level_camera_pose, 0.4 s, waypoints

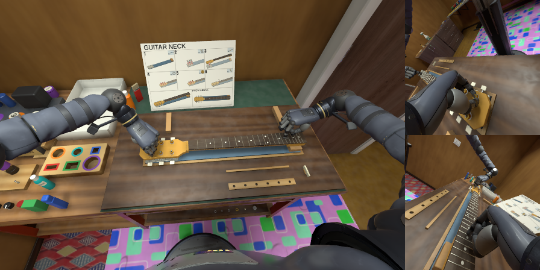R 326 561 404, -32 94 -12, -94 -33 -6, 0, tips 21 44 80, 18 41 121, 6 43 75, -10 40 66, -22 39 60. L -202 570 333, 0 100 1, -81 -1 59, 1, tips 16 -36 124, 16 -58 125, 6 -45 63, -10 -43 56, -22 -42 51. Base. Head -9 54. Camera 1492, 0 81 59, 100 0 0
R581640351468594488406467494000t500500500i500500500m500500500r500500500l500500500 L450643333500600501419499559001t500500500i500500500m500500500r500500500l500500500 B500500500 E500500

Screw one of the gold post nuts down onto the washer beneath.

R582641351468594488406467494000i501495498l499500500 L450643333500600500493500600000t499489496i502510497r500501500l501501500
